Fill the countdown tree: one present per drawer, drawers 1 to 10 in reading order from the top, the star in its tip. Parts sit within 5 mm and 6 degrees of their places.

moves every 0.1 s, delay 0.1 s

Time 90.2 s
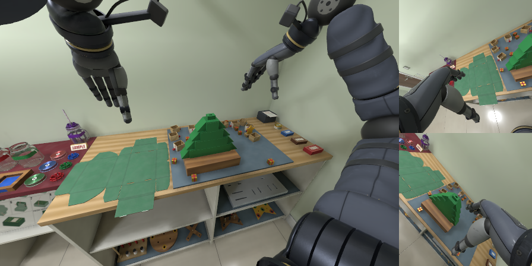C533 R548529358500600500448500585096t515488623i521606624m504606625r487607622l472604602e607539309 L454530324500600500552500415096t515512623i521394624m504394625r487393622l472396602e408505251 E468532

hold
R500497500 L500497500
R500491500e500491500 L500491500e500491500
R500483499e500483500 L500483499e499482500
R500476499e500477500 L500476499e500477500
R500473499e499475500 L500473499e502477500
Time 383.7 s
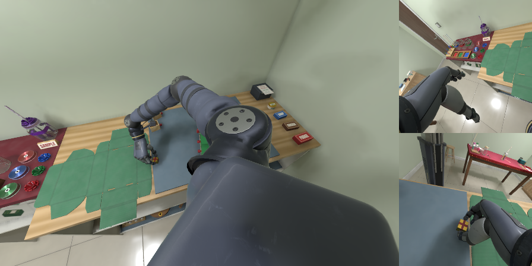C553 R439660330534594499496500400012t515528625i515566626m506543574r490540566l479539560e484572356 L386570231500600500591500459096t515512623i521394624m504394625r487393622l472396602e401531140 E434552

Rt501507498i502492497m500500497r500500497l500500497
hold
R500498500t501509498i501492498m500500497r500500497
R500494500m500500497r500500497l500500498
R500487501500503500500m500500497l501500498e505489505
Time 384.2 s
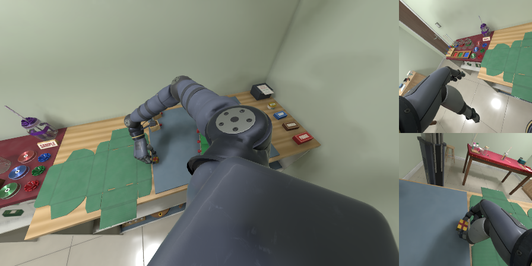C553 R439660330534594499496500400011t515528625i516564625m506543572r490540563l479539557e485572356 L386570231500600500591500459096t515512623i521394624m504394625r487393622l472396602e401531140 E434552

R500479502500508500500m500500497r500500497l501501498e510484508
R500472505500516500500m500500497l500501498
R499467510500524500500
R499465514500530500500m500500497r500501498l500501498
R498465517500534500500
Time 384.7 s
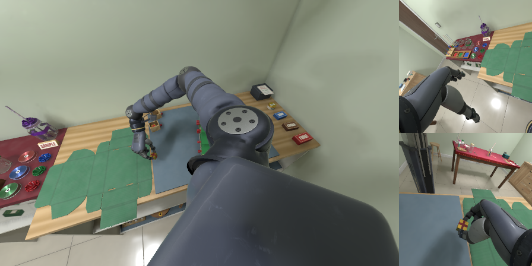C553 R439648332533594491473500404011t515528625i515565625m507544567r490540559l479540554e494565361 L386571231500600500591500459096t515512623i521394624m504394625r487393622l472396602e401531140 E434552

R498467520499535500500
R498470523499535500500m500501499r499501499e541482507
R497472525500535500500
R497475527500535500500
R497477529500535500500
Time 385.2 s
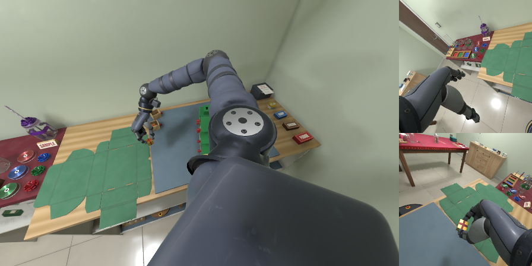C553 R437628344519594471417500445012t515528625i515565625m507544564r490542557l479541552e521553366 L386570231500600500591500459096t515512623i521394624m504394625r487393622l472396602e401531140 E434552

R496480530500535500500
R496483531500534500500
R496486531500534500500
R496488531500533500500e519495496
R496491529500531500500e513495498
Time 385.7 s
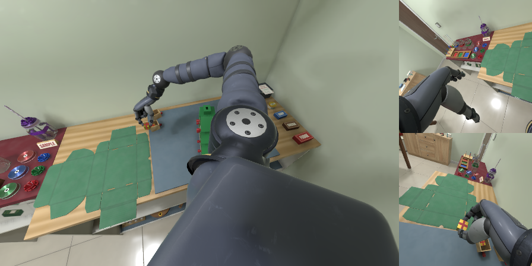C553 R434619361498594466400500507012t515528625i515565625m507545564r490542557l479541552e535551364 L386570231500600500591500459096t515512623i521394624m504394625r487393622l472396602e401530140 E434552

R496493527500528500500
R496495525500526500500
R496497525500526500500
R497499524500525500500
R497500523500525500500
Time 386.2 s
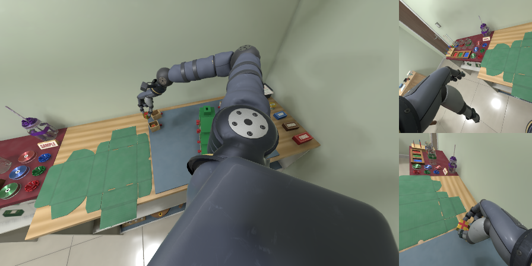C553 R432617375481594471416500555012t515528625i515565625m507545564r490542557l479541552e538551363 L386571231500600500591500459096t515512623i521394624m504394625r487393622l472396602e401531140 E434552

R496501523500525500500
R496503524500526500500
R496504526500528500500
R495507527500530500500e481499505
R495510527500533500500e475498505
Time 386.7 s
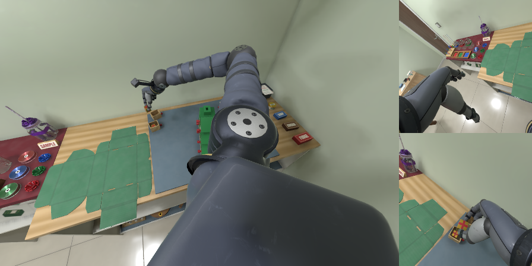C553 R429618389470594483452500588012t515528625i515565625m507545564r490542557l479541552e532551364 L386571231500600500591500459096t515512623i521394624m504394625r487393622l472396602e401531140 E434552

R494512527501534500500e468499504
R494515526501535500500
R495519525500536500500
R495522522500536500500
R495525520500535500500
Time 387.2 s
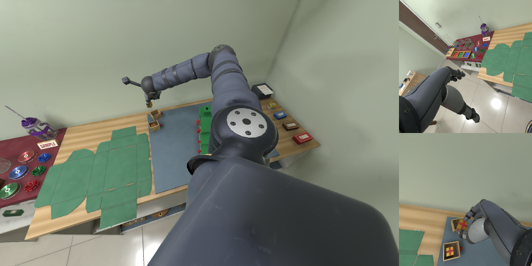C553 R427626404466594505514500599012t515528625i515565625m507545564r490542557l479541552e512553366 L386570231500600500591500459096t515512623i521394624m504394625r487393622l472396602e401531140 E434552

R496528518500535500500
R496530514500535500500e447519487
R496531511500533499500e447520481
R497526508500527499500
R499519504500519500500
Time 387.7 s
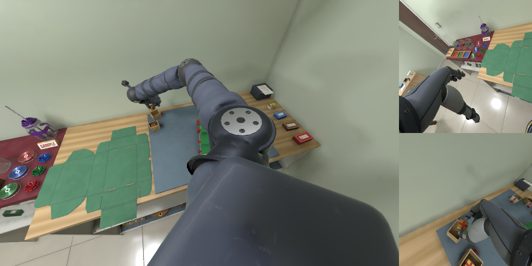C553 R425641413474594523566500575012t515528625i515565625m507545564r490542557l479541552e489561360 L386571231500600500591500459096t515512623i521394624m504394625r487393622l472396602e401531140 E434552

R500511502500511500500
hold
hold
hold
hold
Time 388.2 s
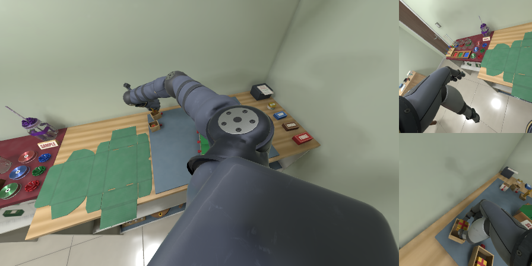C553 R425647414479594527579500561012t515528625i515565625m507545564r490542557l479541552e480567355 L386571231500600500591500459096t515512623i521394624m504394625r487393622l472396602e401531140 E434552

hold
hold
hold
R500503500500502500500t501511497i501490498
R500506500500503500500t501517495i502484496
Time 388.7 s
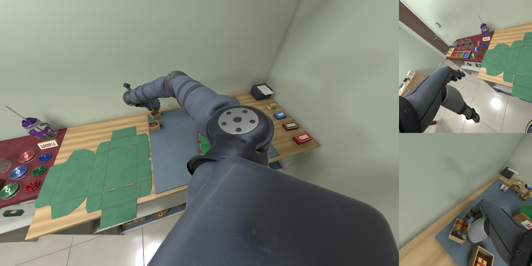C553 R425647415479594527580500560011t515528624i515565625m507545564r490542557l479541552e480568355 L386571231500600500591500459096t515512623i521394624m504394625r487393622l472396602e401531140 E434552

R499510500500503500500t502521493i503480494r500501499l500500499
R499511501501504500500m500500499
R499511500500504500500l500501499
R500510500500503500500i504479493r500501499
R500506500
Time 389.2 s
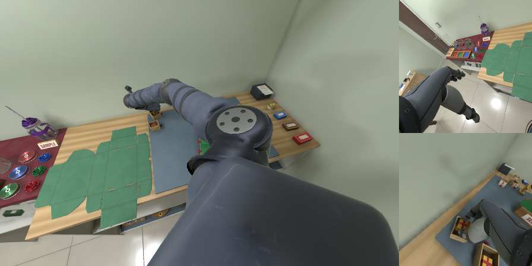C553 R424652415481594528583500555010t515530624i515565626m507545563r490543557l478542551e476572351 L386571231500600500591500459096t515512623i521394624m504394625r487393622l472396602e401531140 E434552

R500503500
hold
hold
hold
Rt497488500i499505500m500501499
Rt497485501i499504500
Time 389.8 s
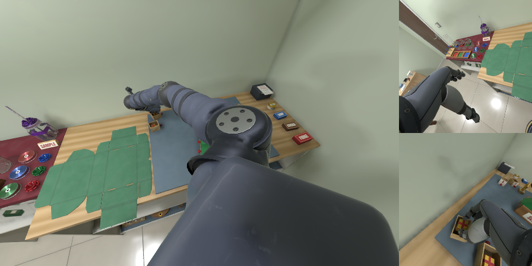C553 R424653415481594529584500555011t515528624i517565626m507545563r490543556l478542551e474574350 L386571231500600500591500459096t515512623i521394624m504394625r487393622l472396602e401531140 E434552

Rt497484500i498504499
Rt498485499i500504500
Rt499494499i502504500
Rt499500500i502505500
Ri502504500
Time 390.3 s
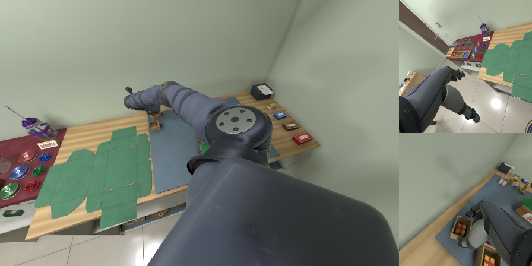C553 R424653415481594529584500555033t511511624i517572626m507546562r490543556l478542551e474573350 L386571231500600500591500459096t515512623i521394624m504394625r487393622l472396602e401531140 E434552

Rt500503500i503505500
Ri503505500
Ri503505500
Ri501504500
hold
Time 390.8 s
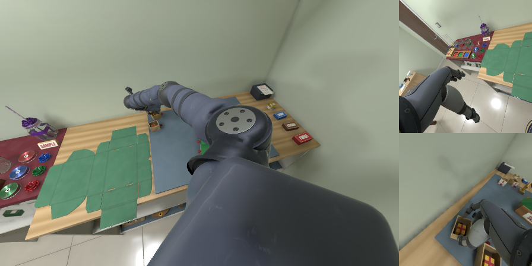C553 R424653415481594529584500555033t511514624i521578626m507545562r490543556l478542551e474573350 L386571231500600500591500459096t515512623i521394624m504394625r487393622l472396602e401531140 E434552

Ri500501500
R500497500
R500494500
R501491500
R501490499
R500490499
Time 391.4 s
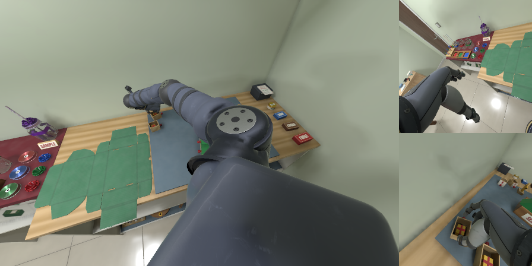C553 R425650415481594529584500555034t511514624i521580626m507545562r490543556l478542551e476571352 L386571231500600500591500459096t515512623i521394624m504394625r487393622l472396602e401531140 E434552

R500492500
R500496500
hold
hold
Rt500499501i500502500m500499501
Rt501494501i501508501m499496511
